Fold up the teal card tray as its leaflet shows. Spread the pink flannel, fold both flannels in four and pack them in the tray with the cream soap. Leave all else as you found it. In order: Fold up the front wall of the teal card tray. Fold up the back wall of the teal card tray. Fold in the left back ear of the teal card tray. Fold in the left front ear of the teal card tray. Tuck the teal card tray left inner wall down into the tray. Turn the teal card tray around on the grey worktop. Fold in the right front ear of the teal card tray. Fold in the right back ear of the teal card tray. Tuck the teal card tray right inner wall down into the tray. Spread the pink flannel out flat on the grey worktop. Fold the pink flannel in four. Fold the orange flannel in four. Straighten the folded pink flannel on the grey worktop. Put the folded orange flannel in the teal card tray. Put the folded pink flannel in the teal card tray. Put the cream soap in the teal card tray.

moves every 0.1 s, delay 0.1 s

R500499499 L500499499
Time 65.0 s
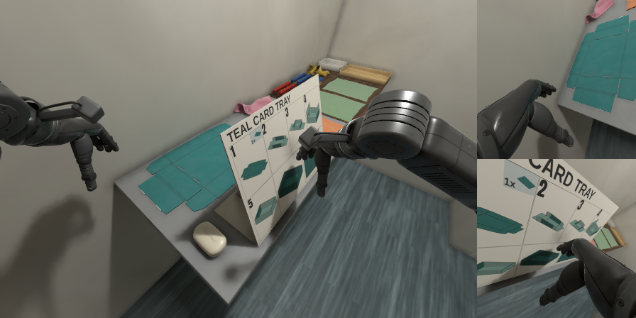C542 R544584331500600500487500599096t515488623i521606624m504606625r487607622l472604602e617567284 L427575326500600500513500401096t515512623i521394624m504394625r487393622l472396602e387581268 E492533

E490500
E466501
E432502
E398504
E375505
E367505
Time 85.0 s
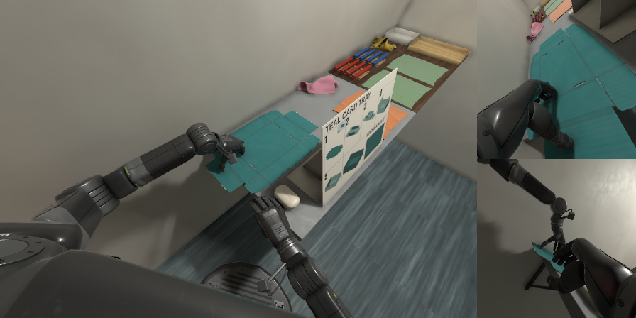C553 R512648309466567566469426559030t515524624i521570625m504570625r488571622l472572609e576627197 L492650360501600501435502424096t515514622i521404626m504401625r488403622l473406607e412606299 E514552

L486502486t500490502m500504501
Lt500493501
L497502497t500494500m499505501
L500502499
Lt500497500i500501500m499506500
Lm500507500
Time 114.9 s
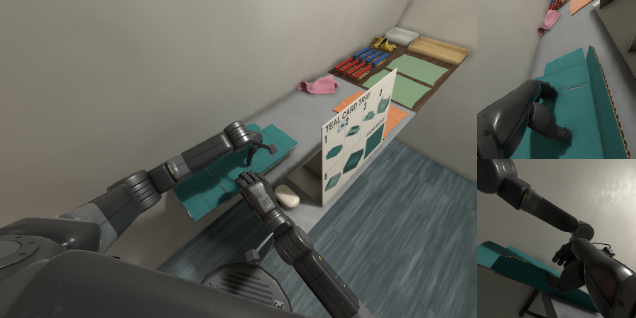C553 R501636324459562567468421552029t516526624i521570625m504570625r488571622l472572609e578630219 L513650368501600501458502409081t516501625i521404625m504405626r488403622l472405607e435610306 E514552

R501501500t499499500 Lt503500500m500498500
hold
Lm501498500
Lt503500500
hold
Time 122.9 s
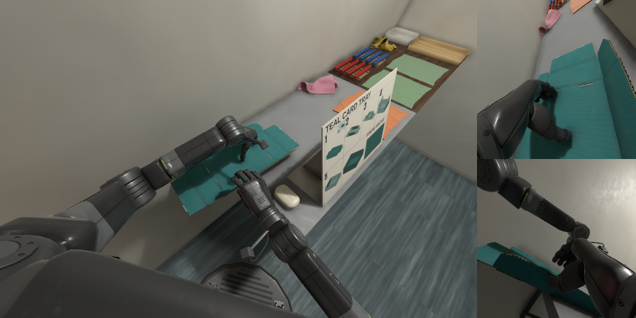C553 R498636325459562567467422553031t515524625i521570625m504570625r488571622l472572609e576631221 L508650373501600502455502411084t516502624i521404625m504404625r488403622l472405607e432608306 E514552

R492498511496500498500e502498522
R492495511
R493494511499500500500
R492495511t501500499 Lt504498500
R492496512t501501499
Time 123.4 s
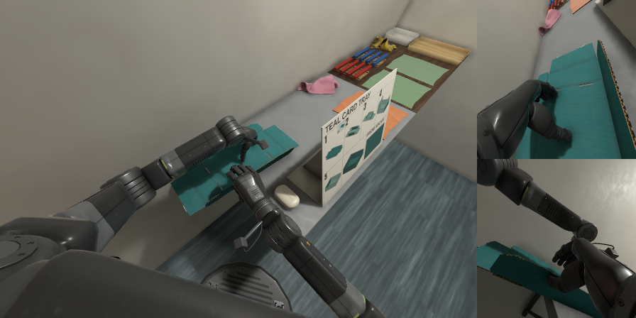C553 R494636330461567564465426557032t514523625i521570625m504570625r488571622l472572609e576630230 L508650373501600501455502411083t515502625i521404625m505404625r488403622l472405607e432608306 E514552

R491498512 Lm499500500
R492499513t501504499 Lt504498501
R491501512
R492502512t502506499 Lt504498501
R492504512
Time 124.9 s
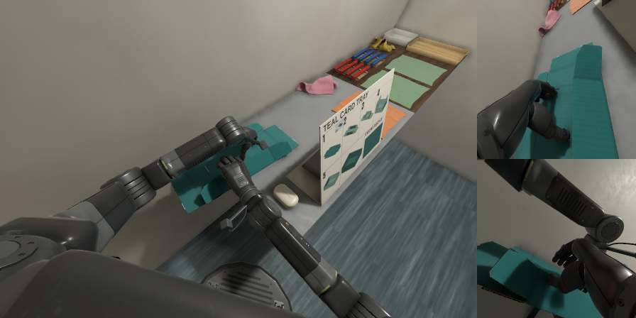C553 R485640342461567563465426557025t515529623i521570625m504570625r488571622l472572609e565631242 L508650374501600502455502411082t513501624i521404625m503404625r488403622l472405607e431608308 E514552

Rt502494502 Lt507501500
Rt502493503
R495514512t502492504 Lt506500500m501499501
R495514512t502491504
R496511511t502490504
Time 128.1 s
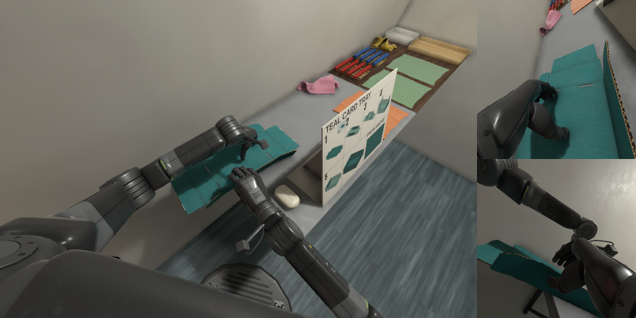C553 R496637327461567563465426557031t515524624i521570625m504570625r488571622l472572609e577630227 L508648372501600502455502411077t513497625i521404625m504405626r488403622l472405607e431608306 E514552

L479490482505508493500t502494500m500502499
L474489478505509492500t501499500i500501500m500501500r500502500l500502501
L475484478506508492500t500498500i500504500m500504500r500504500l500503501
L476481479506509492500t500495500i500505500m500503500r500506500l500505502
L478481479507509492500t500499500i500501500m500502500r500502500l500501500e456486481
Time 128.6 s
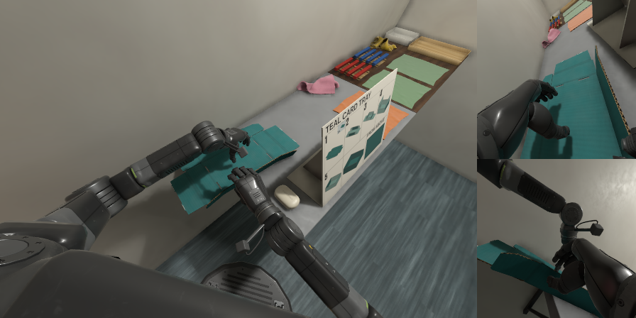C553 R496637327461567563465426557031t515524624i521570625m504570625r488571622l472572609e577631227 L499642365513599509446515417073t515495625i521408625m504407625r488407622l472407608e413608298 E514552

L478485479507508492500t500497500i500504500m500505500r500505500l500505501
L479487479507508493500t500498500i500504500r500504500l500504500
R501499501499500499500 L480488480507508493500t500497500m500505500r500505500l500502500
R501499502496500497500 L480489480508508493500t500497500i501504500m500505500r500505500l499498499
R501498505492499495500e519490530 L480490480508507493500t500497500i501505500m500505500r500505500l499497498
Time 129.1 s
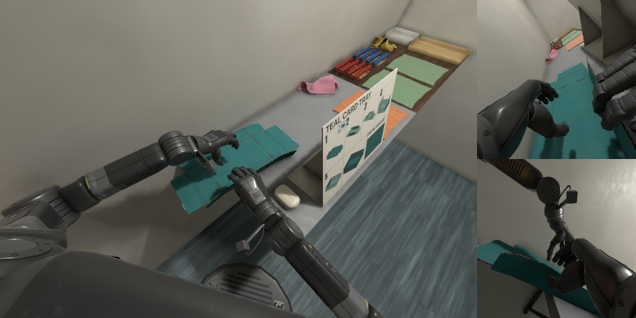C553 R496637327461567563465426557031t515524624i521570625m504570625r488571622l472572609e577630227 L489634355527594519438532429061t515491625i520415625m504414625r488415622l473417611e394600288 E514552

R500498506488498493500e524485542 L481490479509507493500t500497500i500505500m500505500r500504500l499497498
R501499507486498491500 L481489480509508493500t500496500i500505500m500505500r500505500l499492498
R500500506485498490500 L480489480508508493500t500496500i500505500m500505500
R500500505485497490500 L479488480508508493500t500496500i500505500m500505500r500505500
R500501504484497491500 L480488479508508493500t500496500i500505500m500504500
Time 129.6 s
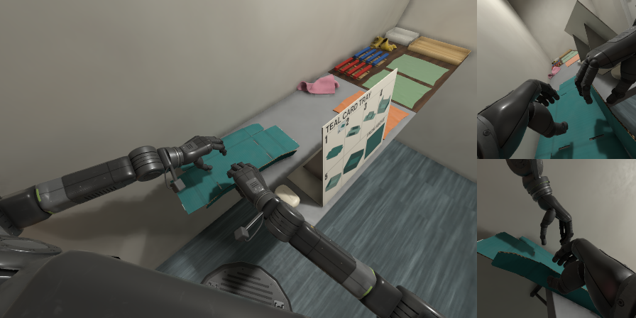C553 R496637330470582549455443569031t515524624i521570625m504570625r488571622l472572609e586624245 L479629345541587528434549443049t515486625i521422625m504422626r488422622l473412610e379587277 E514552

R500502503485498490500 L480488480508508493500t500496500i500505500m500505500r500505500
R500504502485498490500 L479487480508508492500t500496500i500504500
R499505502487499491500 L482488481506508493500t500496500i500504500m500504500r500504500
R500505502489499493500 L486490485505506495500t500495500
R500504501493499495500 L492493491503504497500t500497499i500502499
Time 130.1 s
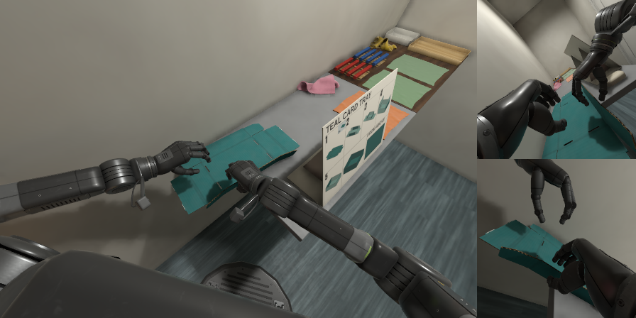C553 R496639330483595526446469578031t515524624i521570625m504570625r488571622l472572609e586616262 L469623335555577533435564459037t515480625i521429625m504429625r488428622l472410609e370571269 E514552

Lt501489498i500506499m500503499
R501500500499500500500 Lt500498500i500501500m500501500l500504500
R501499500 L501499500500500500500t500494499i500503500m500502499l500510500
Rt500505500i500495500m500496500r500495500l500495500 Lt499504501i500497501m500499501l500514501
Lm500499500
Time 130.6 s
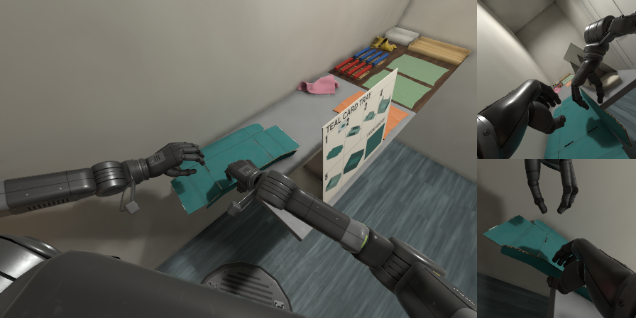C553 R496641330486597519444477579031t515524624i521570625m504570625r488571622l472572609e585615265 L467621333558574533435567463026t515473624i521433625m504431625r488430622l472415609e369567268 E514552

Ri500495500m500496500r500495500l500495500 Ll500508500
Rt500504500i500496500m500496500r500495500l500496500 Lt500502500m500499500
Rt500502500i500498500m500499500
Rt501511497i500494498m500497499r500498500
Rt499500500i500499500m500501500
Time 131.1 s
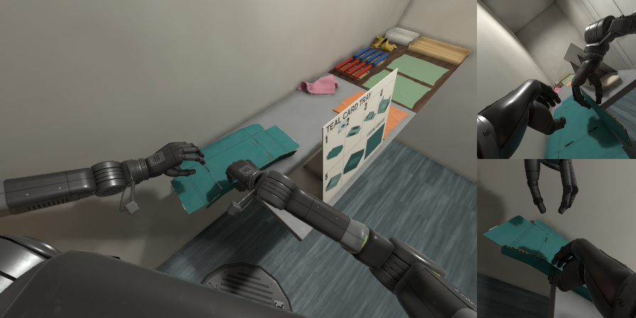C553 R496641330486597519444476579018t515530624i521563625m504564625r488563622l472565609e585615265 L467621333558574533435567463031t515476624i521431626m504430625r488430622l472428609e369566268 E514552

Rt500508498i500495499m500498500
Rt499496502i500502501m500499501
Rt501503500i500498500m500499500
Rt501510497i500495499m500497499r500494500l501494500
Rt502521492i500488496m500494498r500493500l500493500
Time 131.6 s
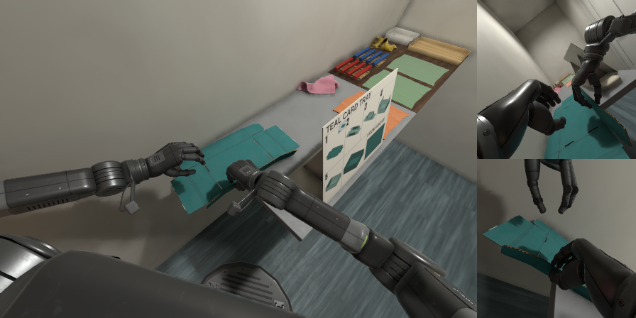C553 R496641330486597519444476579011t515535624i521560625m504562625r488563622l472565609e585615265 L467621333558574533435567463031t515476624i521431626m504430625r488430622l472428609e369566268 E514552

Rt503523490i499487495m500493497
Rm500494498l500497500
Ri499488495r500495498
hold
Rt502517492i500487495m500496499l500498500
Rt502518492
hold
Rt502519492i499487495m501496499l501498499
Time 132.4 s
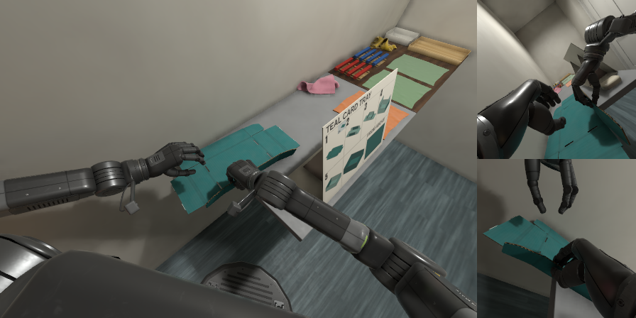C553 R496641330486597519444476579000t516543622i521555624m504556624r487556622l472557609e585615265 L467621333558574533435567463031t515476624i521431626m504430625r488430622l472428609e369566268 E514552

hold
L502499500
R502499499
hold
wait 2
R504499498500498500500
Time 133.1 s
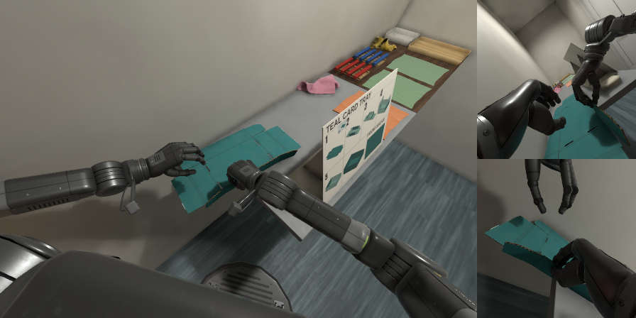C553 R496641330486597519444476579000t516543622i522555625m505556624r487556621l472556609e585615264 L467621333558574533435567463031t515476624i521431626m504430625r488430622l472428609e369567268 E514552

R509499495500496500500
R515499492500493500500t502520491i498486494m500496498l500500501
R518500490500490500500
R520500490500489500500t502519491l500499500e529482498
R521499490500488500500e529480498
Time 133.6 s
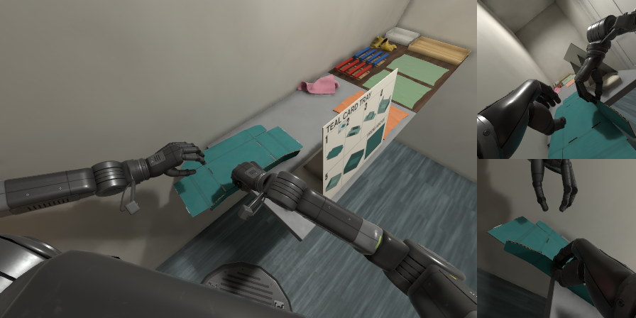C553 R501641327485597518437476574000t516543622i520556625m505556624r487555621l472556610e592612263 L468621333558574533435567463031t515476624i521431626m504430625r488430622l472428609e369567268 E514552

R521499490500488500500e528480498
R520500490499489500500t502520490i500483493m500495498r501499500l500499500
R520500491499489500500
R520499492500488500500
R520499492500488500500
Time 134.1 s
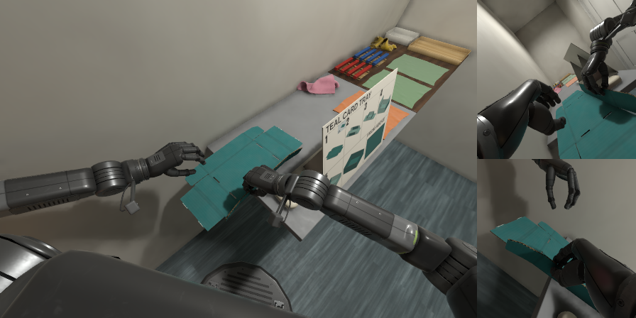C553 R510641322482597515424477561000t516543622i522556625m504555624r488555621l473554609e605603262 L467621333558574533435567463031t515476624i521431626m504430625r488430622l472428609e369567268 E514552

R520500492500488500500
R520499493499489500500
R520499494499489500500
R518499495500489500500
R516500497500489500500
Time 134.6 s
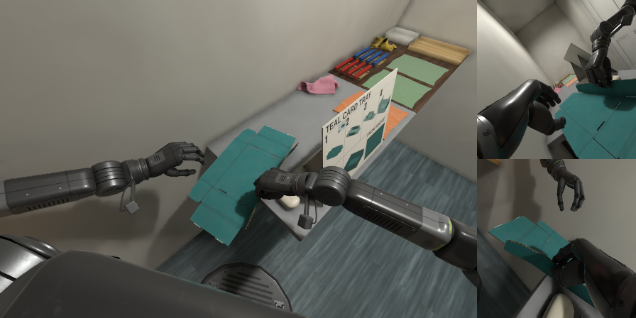C553 R519640319479597511414477545000t516543622i522555625m504555624r488555621l473554609e615593260 L467621333558574533435567463031t515476624i521431626m504430625r488430622l472428609e369567268 E514552

R512500499500490500500
R508499500500493500500
R505500500500496500500
hold
hold
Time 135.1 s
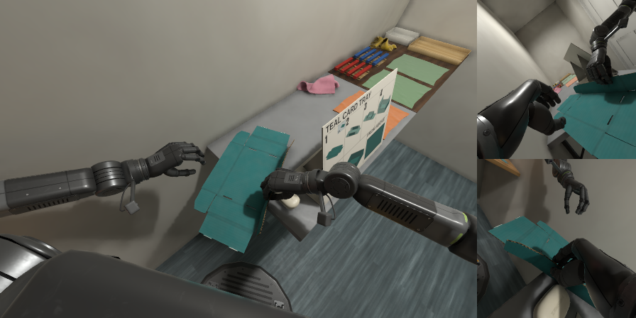C553 R524641318478597508408477532000t516543622i522555625m504555624r488555621l473554609e618589260 L467621333558574533435567463031t515476624i521431626m504430625r488430622l472428609e369567268 E514552

hold
Rt500511496i498491497m500497499r500499500
Rt500501500i500499500m500499500r500499500
Rt500499500i500501500m500501500r500501500l500501500
R501499500t500499500i501502500m500502500r500502500l500502500
Rt500499499i500502499m500503499r500503500l500503500
Rt500498500i500503500m500503500r500504500l500504500
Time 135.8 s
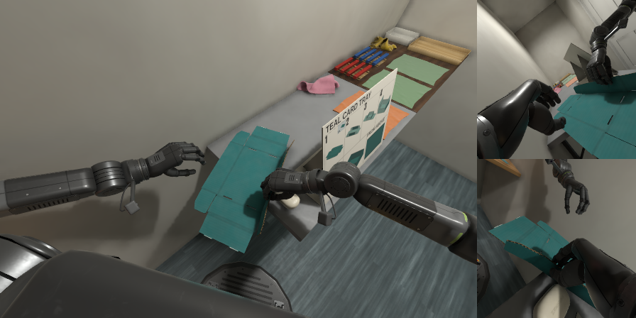C553 R524641318478597508408477532001t516540623i522557626m504556624r488556622l473555609e617589260 L467621333558574533435567463031t515476624i521431626m504430625r488430622l472428609e369567268 E514552

Rt499491501i500507500m500506501r500508500l500507500
Rt499491501i499506500m500506501l500507500
Rt499492501r500505500l500508500
hold
Rt500497500
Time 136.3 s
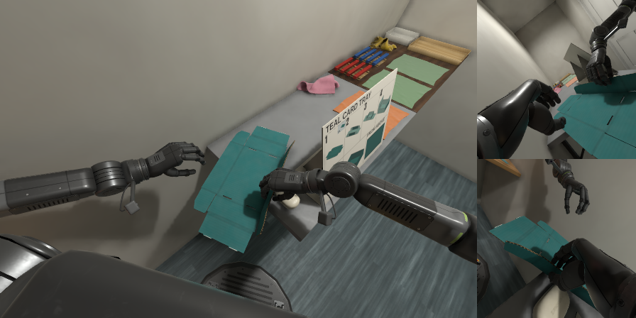C553 R524641318478597508408477532016t515533624i522564625m504563625r488564622l473563609e617588260 L467621333558574533435567463031t515476624i521431626m504430625r488430622l472428609e369567268 E514552

Rt500498500
R501499500r499501500
R501497500
R502495499
R503492499
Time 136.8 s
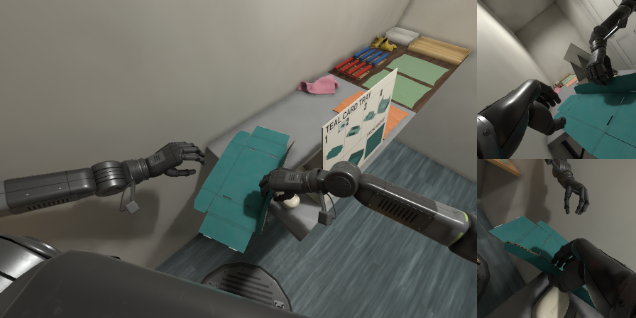C553 R525640318478597508408477532020t515529624i521564625m504564625r487565622l473567609e618588260 L467621333558574533435567463031t515476624i521431626m504430625r488430622l472428609e369567268 E514552

R502489499500502500500
R501485500500505501500
R500484499500507501500
R500484500500509501500
R499488501500511500500t500501500r500499500l500499500
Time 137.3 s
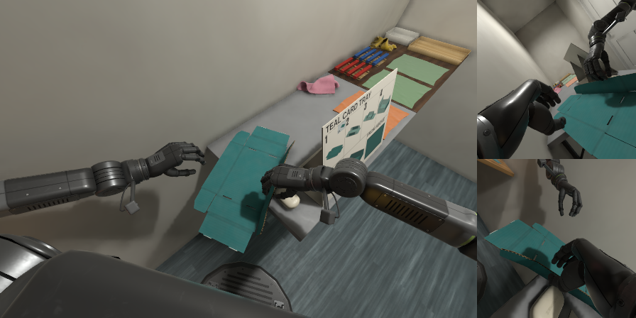C553 R525634318478597510411476538020t515529624i521564625m504564625r487566622l473567609e619586259 L467621333558574533435567463031t515476624i521431626m504430625r488430622l472428609e369567268 E514552

R497494504500514500500t501508498i499496499m500498499
R495498508500516500500t500502500i500498500m500498500r500497500l500498500e494509501
R493499513500517500500t500506499i500497500
R492499517500517500500t499497502i500501501m500500501l500498500
R491499520499518500500t500499500i499500500r500498500l500498500
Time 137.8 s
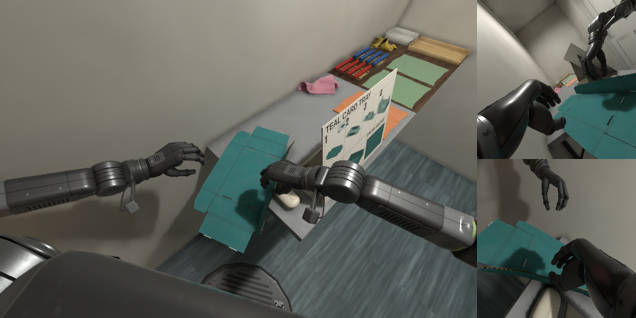C553 R523632322481597514423476559013t515534623i521562625m504562625r487563622l473565609e618589259 L467621333558574533435567463031t515476624i521431626m504430625r488430622l472428609e369567269 E514552

R491499522500518499500t501507498i500496499m500497499r500497500l500497500
R491499523500518499500t500501500i500499500m500499500
R491500521500518500500t500506499i500497499m500498499r500497500l500497500
R492499519500518500500t499496502i500501501m500499501
R493502517500518500500t499501501i500497500m500496500r500497500l500497500
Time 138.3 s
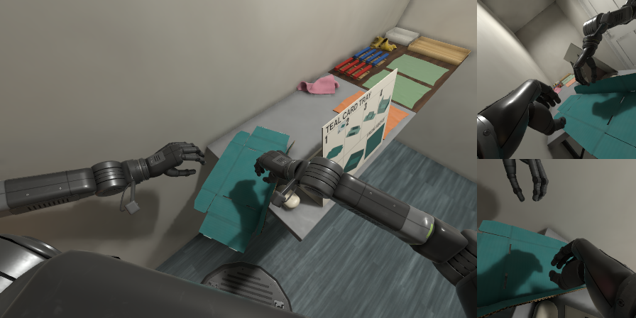C553 R518632332487597518444478580008t515537623i521559624m504561625r487559622l473561609e607599264 L467621333558574533435567463031t515476624i521431626m504430625r488430622l472428609e369567268 E514552

R493505517500518499500i500498501 L502499499
R495510515499518499500t500504500i500496500m500495500r500495500l500495500
R495513513499517499500t500504500i500496500m500496500r500495500
R497518509499515500500t500504500i500495500m500496500r500495500l500495500
R499522504500512500500t500504500i500495500m500495500e483513497
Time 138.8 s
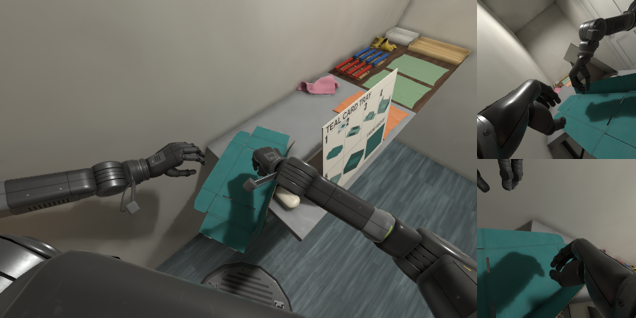C553 R515636340494598520470479593001t515539624i521555625m504555625r487553622l473556609e594607267 L468621333558574533435567463031t515476624i521431626m504430625r488430622l472428609e369567268 E514552

R501522501501509500500t500504500i500496500e490511495
R501520499501506499500t501507497i500496498m500498499e492509495
R500514500t502517493i499490496m500496498
R500506500500501500500t502519492i499489495m500495497
Rt501509497i499494498m500498499
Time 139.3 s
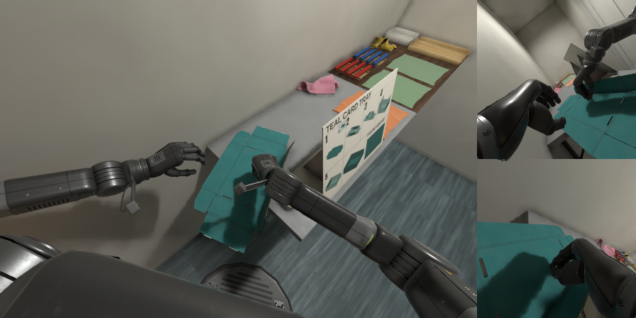C553 R515645341496598521481479596000t515544623i521552625m504551624r487551622l473553609e589612265 L468621333558574533435567463031t515476624i521431626m504430625r488430622l472428609e369567268 E514552

Rt501501500i500497499m500500501
hold
Ri500497499
R502500501m500499499 L501499501 B499500500
R503500502 L502499503 B497501500
R504500504 L503499504 B495502500
R504499505 L504499505 B494502500
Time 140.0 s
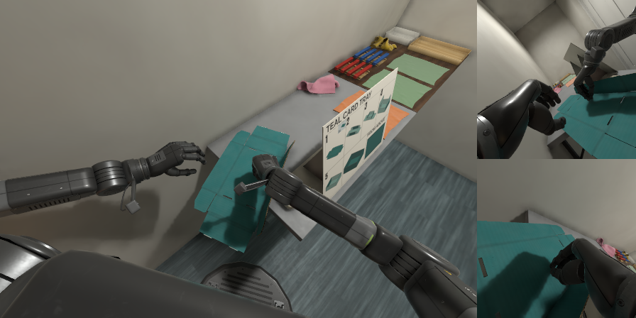C553 R515646341496598521481479596000t515543624i521553626m504550625r487551622l473553609e589613265 L468621334558574533435567463031t515476624i521431626m504430625r488430622l472428609e369567268 E514552

R504498507 L505500507 B492502500
R506498509 L507499509 B490503500
R508499511t500502499 L508499511 B488503500
R508499511 L507499511 B487504500
R508499512 L508499512 B486504500
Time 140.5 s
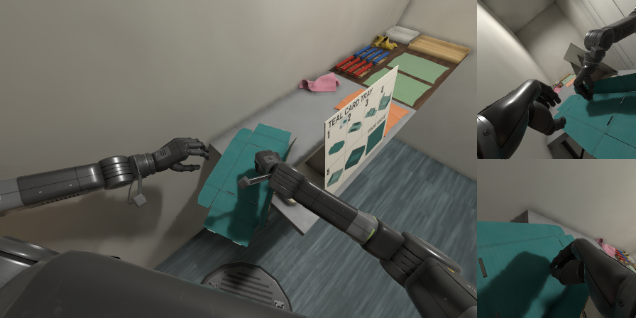C553 R518646346496598520481479596000t515543624i521553626m504550625r487551622l473553609e590611267 L471621338558574533435567463031t515476624i521431626m504430625r488430622l472428609e371571271 E514552

R509499513 L509499513 B485504501
R509500515 L509499515 B484504501
R510499515 L510499515 B484505500
R509498515 L510498515 B484505500
R509499515 L509499515 B483505500
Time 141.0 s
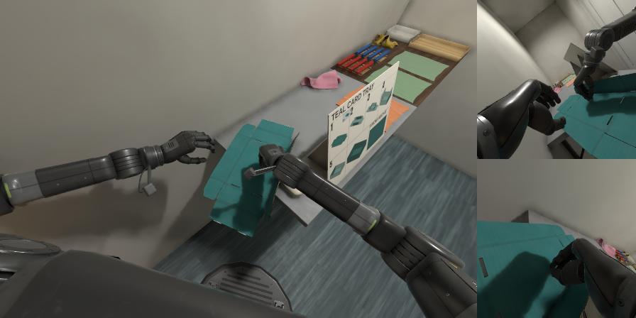C553 R522645353496598521481479596000t514542624i521552626m504550625r487551622l473553609e590609270 L475621345558574533435567463031t515476624i521431626m504430625r488430622l472428609e374575277 E514552

R509500515 L509499515 B483504500
R510499513 L509499513 B484504500
R510498514 L510498514 B485504500
R509499513t501503499e501492507 L509499513 B486504500
R507500512 L508499512 B487504500
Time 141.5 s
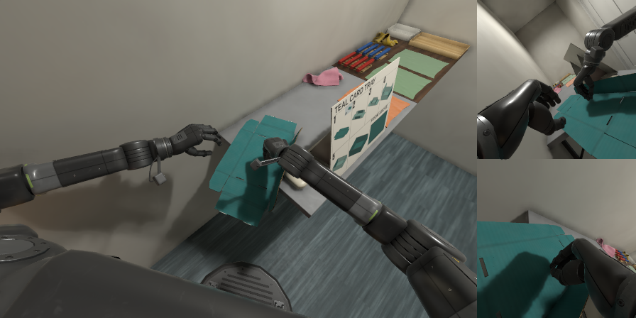C553 R526645360496598521481479596000t514542624i521552626m504550625r487551622l473553609e591607272 L479621352558574533435567463031t515476624i521431626m504430625r488430622l472428609e377577284 E514552

R507499511 L507499511 B488504501
R506499508 L506499509 B490503501
R505499507 L505499507 B491502500
R505499506 L505499506 B493502500
R504499504 L504498504 B495502500
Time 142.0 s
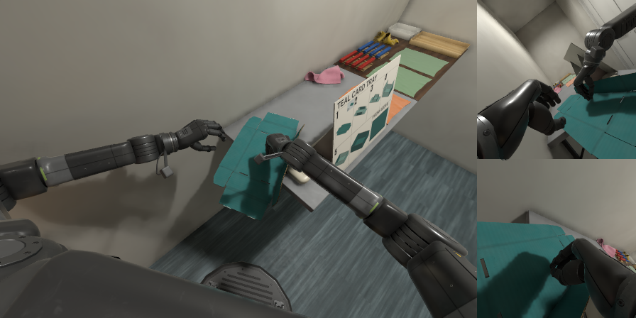C553 R529646365496598520481479596000t515543623i521552626m504550625r487551622l473553609e591604274 L482621357558574533435567463031t515476624i521431626m504430625r488430622l472428609e380578288 E514552

R502499503 L502499503 B497501500
hold
R501499500
hold
hold
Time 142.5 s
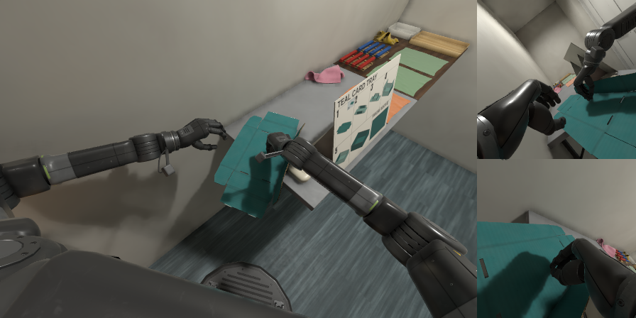C553 R530646366496598521481479596000t515543623i521552626m504550625r487551622l473553609e590604274 L482621358558574533435567463031t515476624i521431626m504430625r488430622l472428609e381578289 E514552

hold
R501501499 L501504506501499499500
R501503499 L502511514501498498500
R501506498 L503520522502497497500
R501507498 L504524526503497496500
R501507498 L503527523504497495500
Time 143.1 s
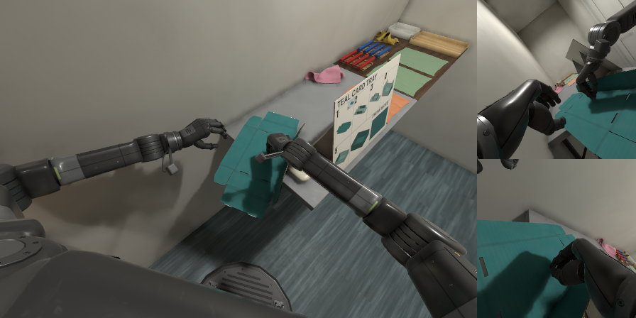C553 R530647366496598521481479596000t515543623i521552626m504550625r487551622l473553609e590604274 L483625363559572535438569463031t515476624i521431626m504430625r488430622l472428609e384583290 E514552

R501506499 L502527517504496495500
R501505499 L501527508
R501504499 L501526502
R501506499t502512496i499492497m501497499 L501526499
R501507499t503521490i499487494m501495497 L501526499
